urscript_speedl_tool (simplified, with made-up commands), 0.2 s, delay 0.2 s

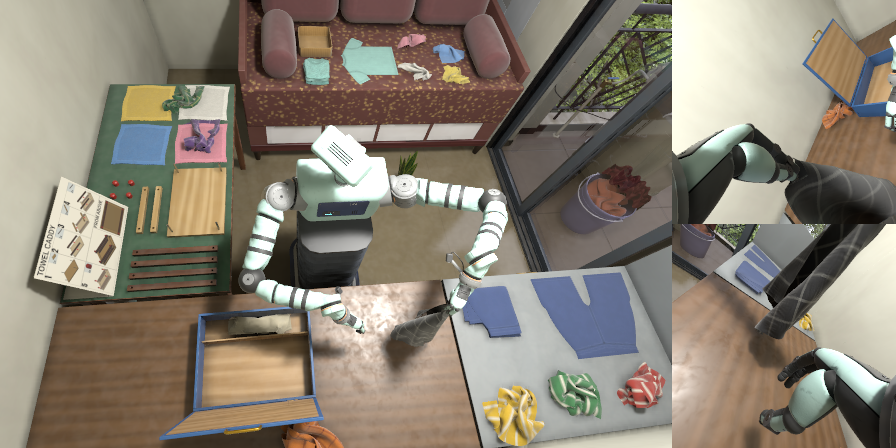R 191 1407 294, 0 100 0, 91 0 -41, 41, tips 13 13 104, 18 66 105, 4 66 105. L 457 1124 292, -6 99 -15, 37 16 92, 0, tips 12 -36 105, 18 -37 104, 7 -42 107. Base. Camera 1580, 8 89 45, 100 -9 0

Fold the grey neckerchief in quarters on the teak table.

right: speedl(in_tool([0.000, 0.000, 0.000, 0.00, 0.00, 0.00]), a=5)
right: rq_move(126)
right: set_thumb([0.000, 0.000, 0.000])
right: set_index([0.000, 0.000, 0.000])
right: set_middle([0.000, 0.000, 0.000])
left: speedl(in_tool([0.004, -0.008, -0.017, 0.01, 0.00, -0.06]), a=5)
left: rq_move(254)
left: set_thumb([0.000, 0.000, 0.000])
left: set_index([0.000, 0.000, 0.000])
left: set_middle([0.000, 0.000, 0.000])
set_base([0.000, 0.000, 0.00])
